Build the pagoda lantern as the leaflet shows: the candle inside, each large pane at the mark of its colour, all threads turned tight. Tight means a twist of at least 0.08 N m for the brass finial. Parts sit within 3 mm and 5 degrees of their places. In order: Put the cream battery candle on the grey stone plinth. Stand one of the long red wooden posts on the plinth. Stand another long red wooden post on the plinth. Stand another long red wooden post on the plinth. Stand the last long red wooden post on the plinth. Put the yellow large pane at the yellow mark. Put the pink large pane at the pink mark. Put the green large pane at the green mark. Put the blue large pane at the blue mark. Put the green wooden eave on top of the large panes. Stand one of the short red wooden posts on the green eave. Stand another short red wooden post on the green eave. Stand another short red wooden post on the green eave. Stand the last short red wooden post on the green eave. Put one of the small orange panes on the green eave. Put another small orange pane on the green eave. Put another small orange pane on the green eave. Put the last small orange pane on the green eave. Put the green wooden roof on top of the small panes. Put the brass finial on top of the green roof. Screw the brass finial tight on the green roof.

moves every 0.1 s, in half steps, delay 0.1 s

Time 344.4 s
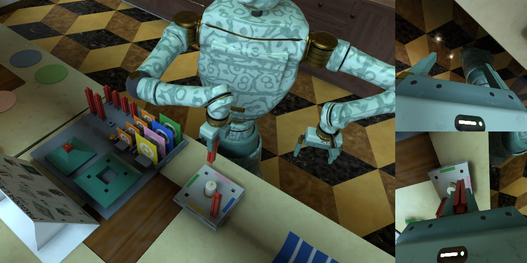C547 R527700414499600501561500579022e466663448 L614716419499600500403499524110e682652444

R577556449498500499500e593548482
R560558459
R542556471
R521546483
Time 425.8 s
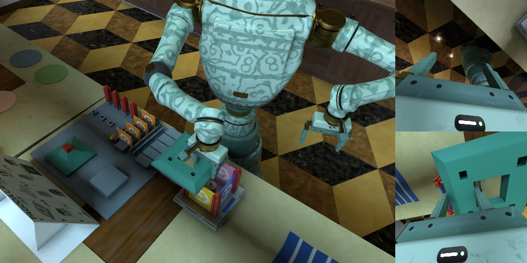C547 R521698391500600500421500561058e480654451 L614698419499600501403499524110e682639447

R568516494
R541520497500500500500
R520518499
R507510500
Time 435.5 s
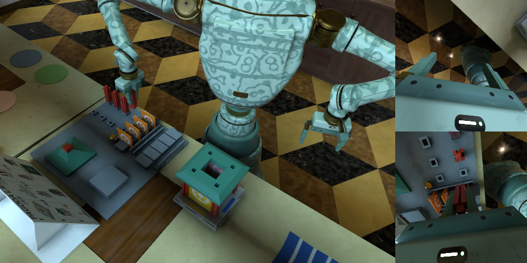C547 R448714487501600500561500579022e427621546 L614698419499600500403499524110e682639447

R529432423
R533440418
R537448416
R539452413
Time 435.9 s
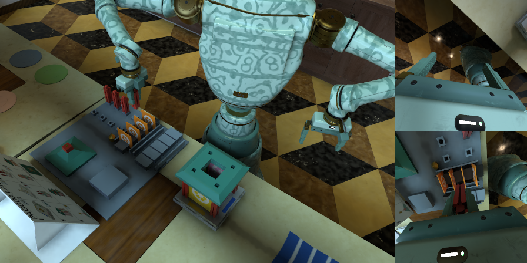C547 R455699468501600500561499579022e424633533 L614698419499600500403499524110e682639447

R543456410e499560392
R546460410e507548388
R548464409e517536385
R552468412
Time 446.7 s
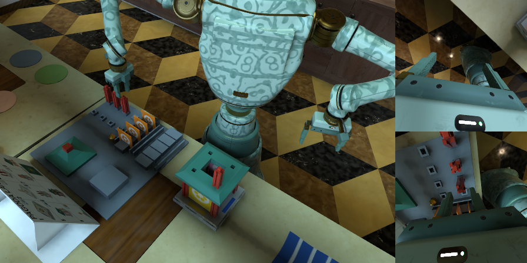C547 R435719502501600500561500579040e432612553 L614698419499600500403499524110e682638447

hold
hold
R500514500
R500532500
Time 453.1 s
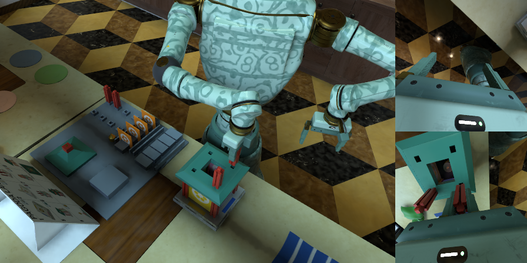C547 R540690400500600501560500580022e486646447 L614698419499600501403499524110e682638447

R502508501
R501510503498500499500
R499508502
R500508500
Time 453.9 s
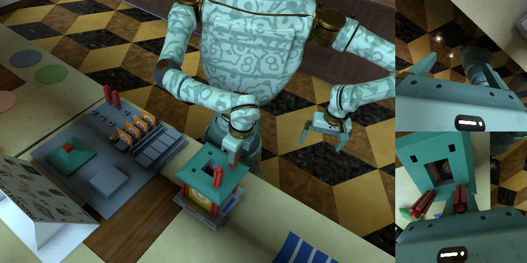C547 R541694400500600500560500580022e486649448 L614698419499600501403499524110e682638447

R500508500
R500508500
R500506500
R499504502
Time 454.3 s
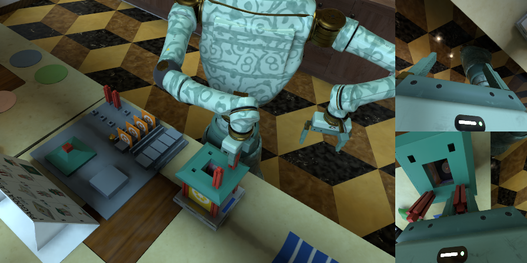C547 R540696400500600500560500580022e486650448 L614698419499600501403499524110e682638447

hold
hold
hold
R500500500500500500518
hold
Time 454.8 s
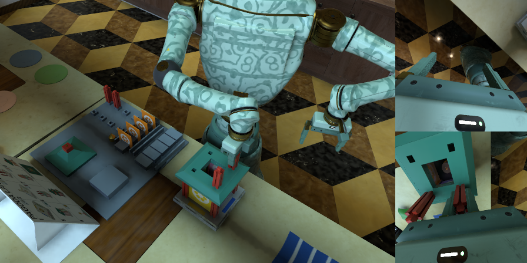C547 R540696400500600500560500580022e486650448 L614698419499600501403499524110e682638447

hold
hold
hold
R499500502
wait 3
R502480501
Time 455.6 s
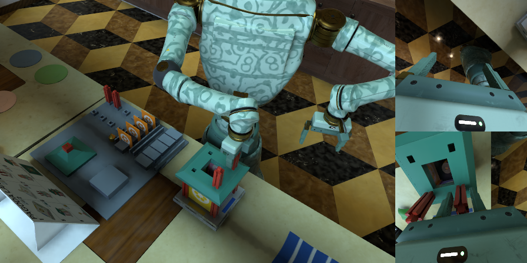C547 R540697400500600500560500580040e486650448 L614698419499600501403499524110e682638447

R502460501
R500436500
R499418502
R495402504e494436491
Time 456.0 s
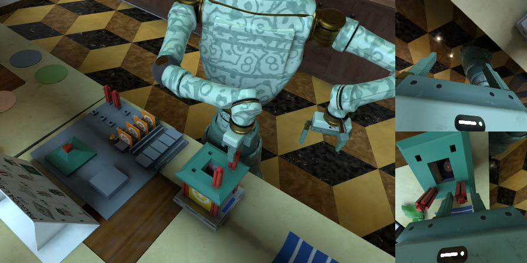C547 R540684400500600500560500580040e485642447 L614698419499600501403499524110e682638447

R486398510e485434497
R461412524
R437430539
R417458552
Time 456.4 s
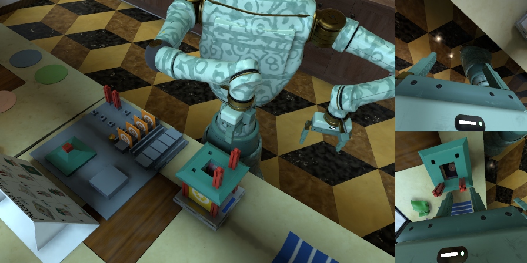C547 R533666405500600499560501580040e476629448 L614698419499600501403499524110e682639447

R408480558
R407500560e404504550
R409510564e411514555
R411518565e412518563
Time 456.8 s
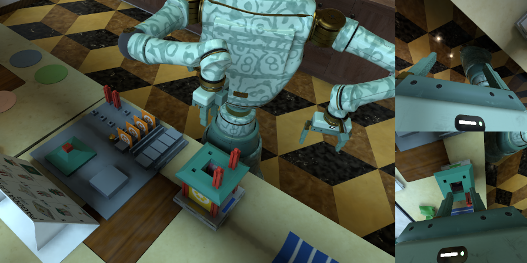C547 R516664415501600499560500580040e461628455 L614698419499600501403499524110e682639447

R410524567e418520569
R413528566e423524576
R414532567e429526582
R419536568e435528586
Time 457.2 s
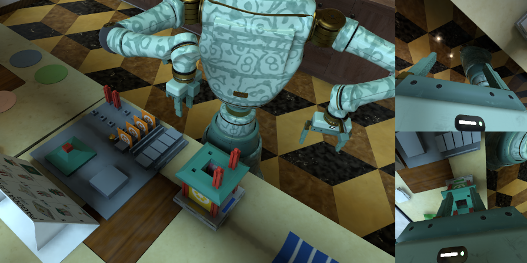C547 R498669429501600499560500580040e444632470 L614698419499600501403499524110e682639447

R419538571502502501500e442526594
R419538571e446524602
R421540572e456520606
R424542571
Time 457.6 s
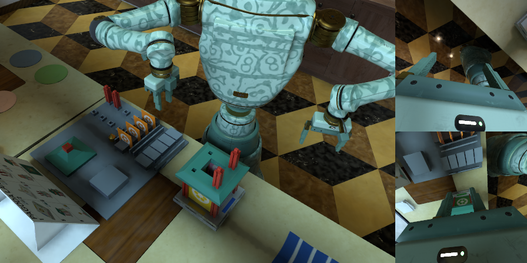C547 R481677443501600499561500579040e431638490 L614698419499600501403499524110e682639447

R427542571
R427542574
R430542573
R431542574
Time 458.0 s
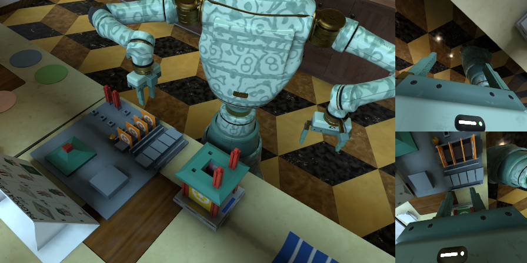C547 R465686458501600500561499579040e424639515 L614698419499600501403499524110e682639447

R433544575
R433544575501500503500
R435546576
R438544576
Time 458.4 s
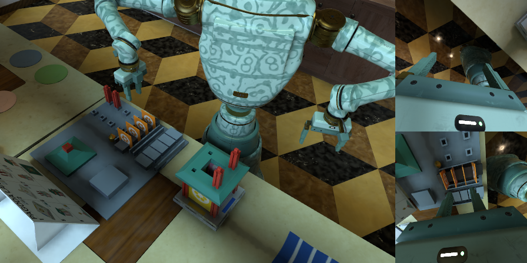C547 R449697476500600500561500579040e426625543 L614698419499600501403499524110e682639447

R439546577
R439546577
R441546578
R441548581
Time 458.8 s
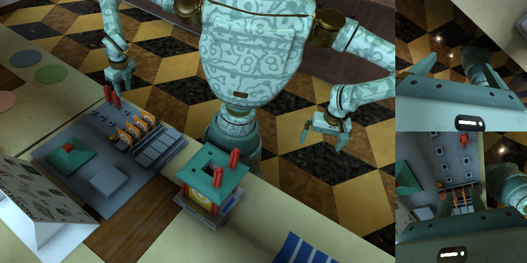C547 R437707492501600500561499579040e432615555 L614698419499600501403499524110e682639447

R445548579e520486534
R452542569
R463534557
R474522541
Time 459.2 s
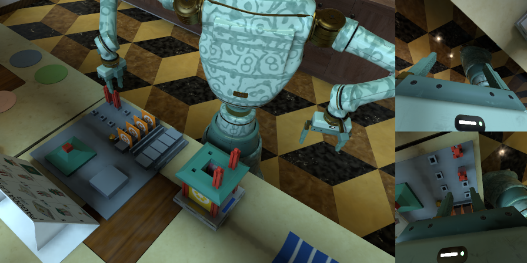C547 R427716506501600500561499579040e435613560 L614698419499600500403499524110e682639447

R485514526
R493506514
hold
hold
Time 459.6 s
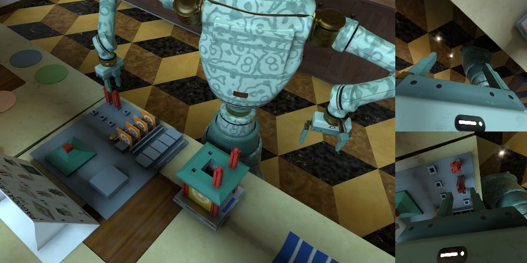C547 R424719510501600500561500579040e436612561 L614698419499600501403499524110e682639447

hold
hold
hold
R501500498
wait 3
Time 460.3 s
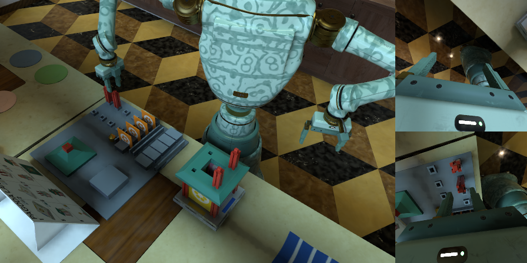C547 R425719510501600500561499579040e436612561 L614698419499600500403499524110e682639447

R500514500
R501532498
R501554498
R500566500
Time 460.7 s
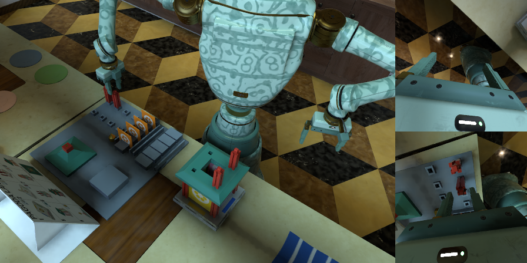C547 R425723510501600500561499579040e434614559 L614698419499600500403499524110e682639447

R499564502
R500550500
R500532500
R502516501
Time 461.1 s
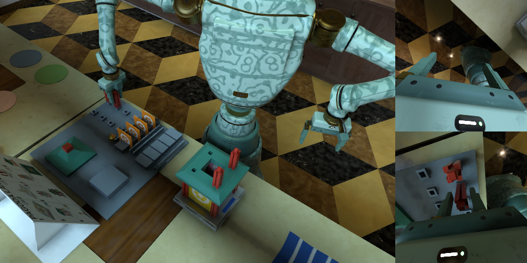C547 R425736510501600500561499579040e430622552 L614698419499600501403499524110e682639447

hold
hold
hold
R500498500500500500460
hold
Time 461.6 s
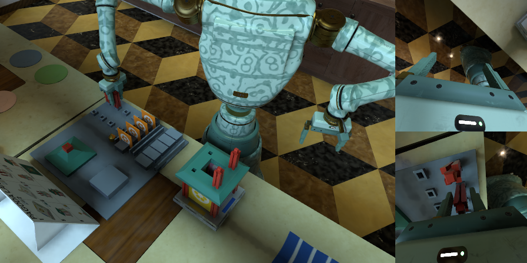C547 R425737510501600500561499579029e429622551 L614698419499600500403499524110e682639447

hold
hold
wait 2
R500482500
R501464498e511484522
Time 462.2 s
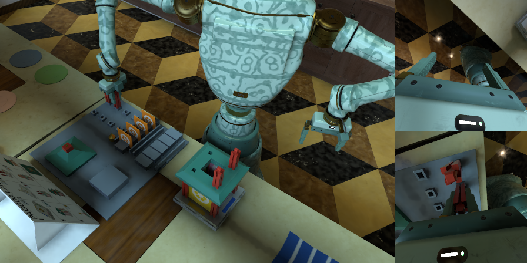C547 R425736510501600501561499579022e430621552 L614698419499600501403499524110e682639447

R511450484e513482524
R526444467e510488517
R542446446
R552450432
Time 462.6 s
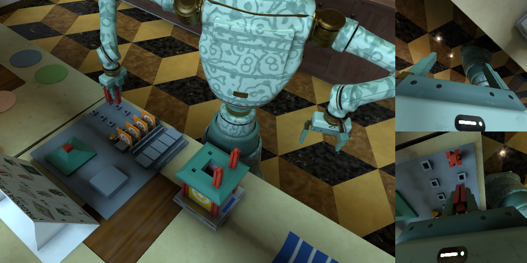C547 R429725503500600500561500579022e432619556 L614698419499600500403499524110e682639447

R558454423
R558458421
R558462421
R559464422
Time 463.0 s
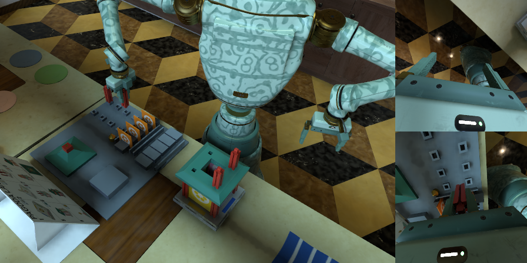C547 R441716487500600500561500579022e428623548 L614698419499600500403499524110e682639447

R560464420
R560466420
R560466420
R560468420
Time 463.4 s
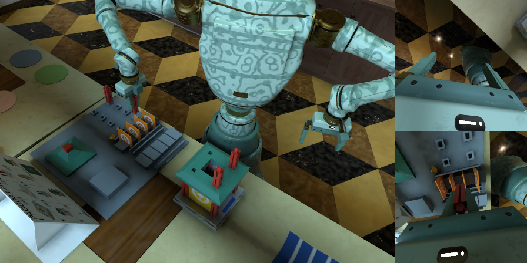C547 R453709472500600500561500579022e425631538 L614698419499600500403499524110e682639447

R560468420e498542401
R559468419e505538399
R559470419e511530396
R562472421
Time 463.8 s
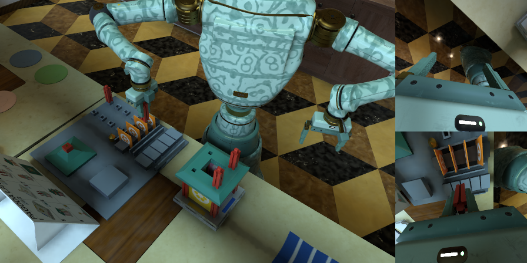C547 R467701453500600501561500579022e425642512 L614698419499600500403499524110e682639447

R560470420
R560472420
R561474419
R561474419
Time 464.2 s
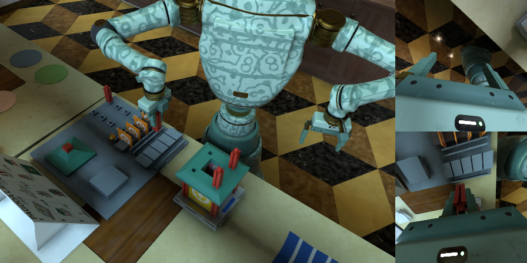C547 R478696438500600501561500579022e429644495 L614698419499600500403499524110e682639447

R561474419
R561476419
R561478419498500499500
R561480419
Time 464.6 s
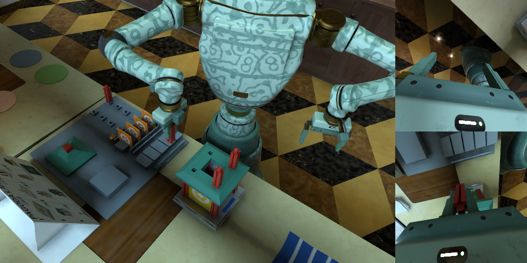C547 R491691420499600501561500579022e440642475 L614698419499600500403499524110e682639447

R560482417
R559486419
R552494429
R543502442
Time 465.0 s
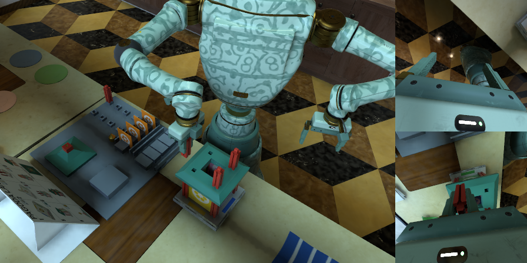C547 R505688402499600501561499579022e459640457 L614698419499600501403499524110e682639447

R527508461
R515512479
R503510492
hold
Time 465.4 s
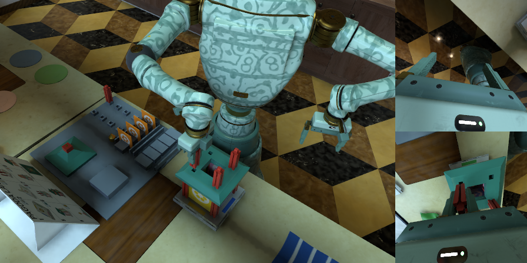C547 R509690396499600501561500579022e465641454 L614698419499600501403499524110e682639447

hold
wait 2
R500500500
R500502500
R499506502
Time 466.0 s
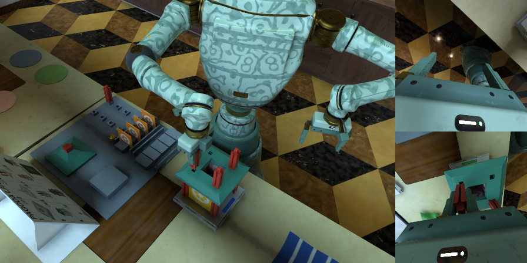C547 R509690396500600500561500579022e465641454 L614698419499600501403499524110e682639447

R499508502
R499510502
R501510503
R501510503
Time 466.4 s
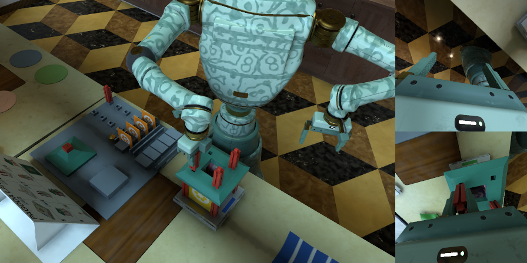C547 R509692396500600500561500579022e465642454 L614698419499600501403499524110e682639447

R500508500
R500508500
R500510500
R499510502
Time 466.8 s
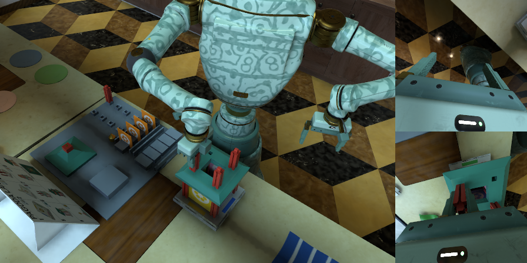C547 R509694396500600500561500579022e466644454 L614698419499600501403499524110e682639447

R499510502
R499510502
R500508500
hold
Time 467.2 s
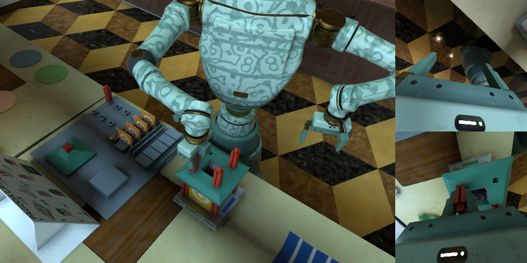C547 R509696396500600500561500579022e466645454 L614698419499600501403499524110e682639447

hold
hold
R500500500
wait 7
R500500500500500500518
hold
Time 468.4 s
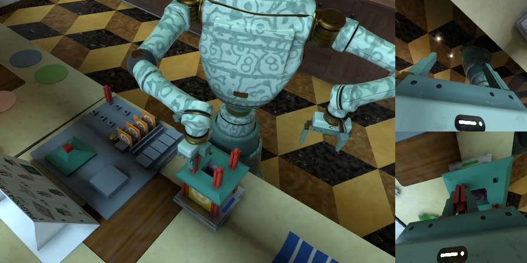C547 R509696396500600500561500579022e466645454 L614698419499600500403499524110e682639447

hold
hold
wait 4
R501498503
R499498504
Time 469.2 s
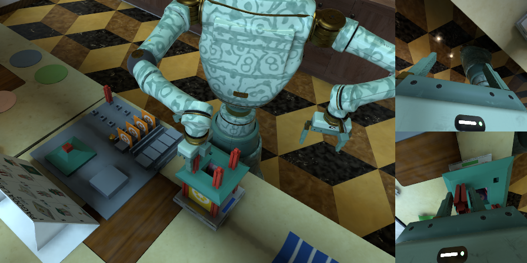C547 R509696396500600500561500579040e466645454 L614698419499600501403499524110e682639447

hold
hold
R500496500
R500482500
R500464500
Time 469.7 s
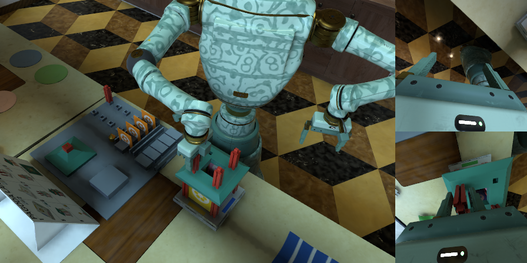C547 R509696396500600500561500579040e465645454 L614698419499600501403499524110e682639447

R500440500
R499420502
R493406510
R484406523
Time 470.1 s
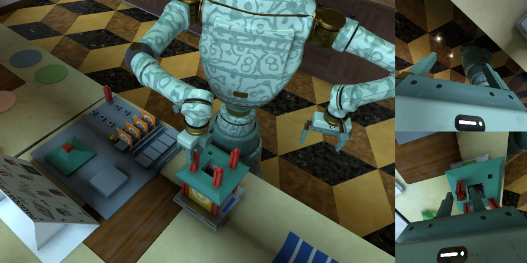C547 R509682396499600500561500579040e464634454 L614698419499600501403499524110e682639447

R466428549
R445456572
R435484584
R432502587
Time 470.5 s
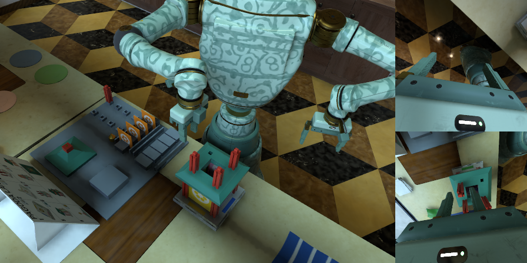C547 R502669405499600500561501579040e455627460 L614698419499600501403499524110e682639447

R433514590
R433520590
R434524588e438524586
R435528586
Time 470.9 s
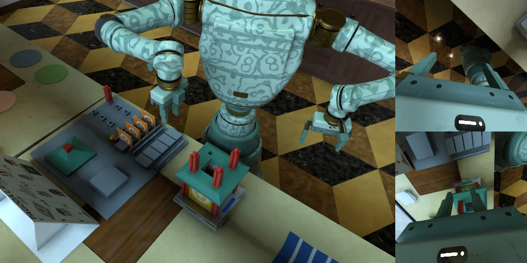C547 R488671423500600499561501579040e439628476 L614698419499600501403499524110e682639447

R435532586
R435534586
R435536586
R435538584
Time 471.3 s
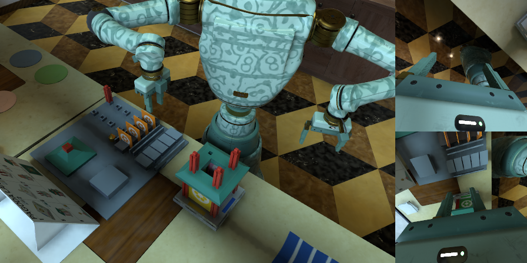C547 R474677441500600500561500579040e428633497 L614698419499600501403499524110e682639447

R435538584
R437538583
R437540583
R437540583
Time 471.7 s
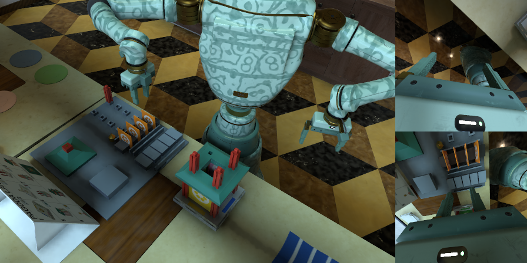C547 R460685458500600500561500579040e423633521 L614698419499600501403499524110e682639447

R437540583
R437540580
R438540579
R438540579e532476583
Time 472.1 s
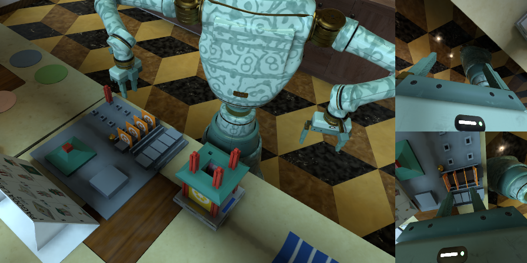C547 R445695478501600500561499579040e428625549 L614698419499600501403499524110e682639447

R439542581
R440542580
R440542580
R438544579
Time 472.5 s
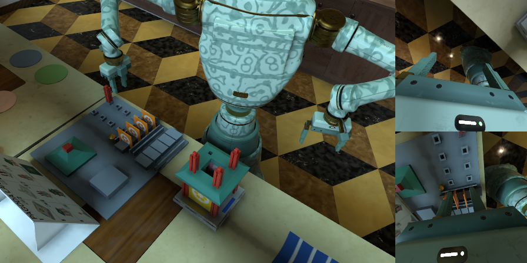C547 R432705495501600500561499579040e435621563 L614698419499600500403499524110e682639447

R438544579e528498541
R441544578e523504533
R449538567e517506524
R457532555
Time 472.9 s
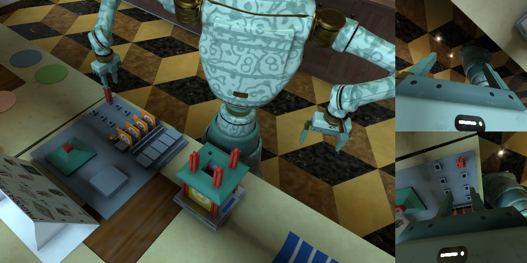C547 R421713509501600500561499579040e439621569 L614698419499600501403499524110e682639447

R471522538
R482514526
R491506513
hold
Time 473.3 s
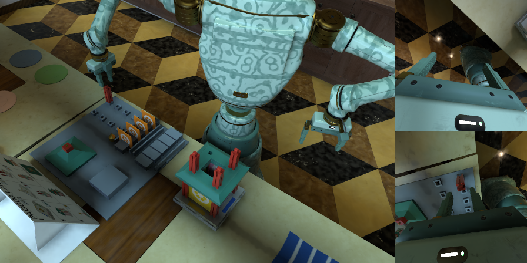C547 R414719519501600501561499579040e441622571 L614698419499600500403499524110e682639447

hold
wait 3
R501500498
hold
hold
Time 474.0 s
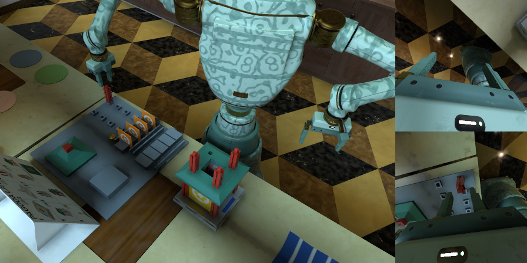C547 R414719518501600501561499579040e441622571 L614698419499600500403499524110e682639447

hold
R500514500
R501532498
R501554498
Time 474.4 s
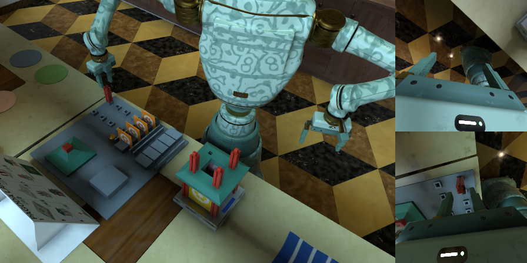C547 R414721518501600501561499579040e440622571 L614698419499600500403499524110e682639447

R498568499e476526471
R500566500e479528474
R500552500
R502532501499500502500
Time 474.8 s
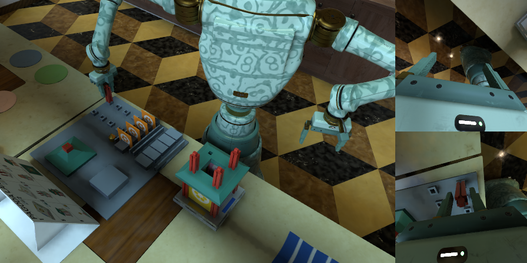C547 R414734518501600501561499579040e436627565 L614698419499600501403499524110e682638447

R500514500
hold
hold
R500500500500500500460
